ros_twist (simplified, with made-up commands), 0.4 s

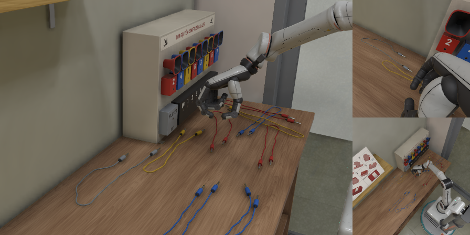R 621 -62 128, -8 36 -93, 97 24 1, 11, tips 24 43 154, 25 88 157, 9 62 105, -14 57 93, -30 56 84. Base. Camera 173 1243 684, 39 -84 -37, -90 -43 4

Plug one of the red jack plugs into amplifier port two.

twist: {linear: {x: 0.057, y: -0.149, z: -0.153}, angular: {x: 0.18, y: 0.06, z: 0.12}}
gripper: {position: 0.011}
thumb: {thumb_x: 0.000, thumb_y: 0.000, thumb_z: 0.000}
index: {index_x: 0.000, index_y: 0.000, index_z: 0.000}
middle: {middle_x: 0.000, middle_y: -0.002, middle_z: 0.001}
ring: {ring_x: 0.000, ring_y: 0.003, ring_z: 0.002}
little: {little_x: 0.000, little_y: 0.000, little_z: 0.000}
cmd_vel: {linear: {x: 0.000, y: 0.000}, angular: {z: 0.000}}
